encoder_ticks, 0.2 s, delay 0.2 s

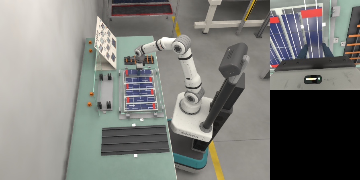R joints 19 21 110 3 47 -42, 528 -154 55, 5 2 -100, 35 -94 0, 51. Torso joints 425. Base. Camera 203 972 1322, 18 -58 -79, -95 -30 0
2266,2286,3298,2080,2580,1575,51,425,0,0,2048

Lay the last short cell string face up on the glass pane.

2273,2287,3321,2100,2543,1556,48,425,0,0,2048
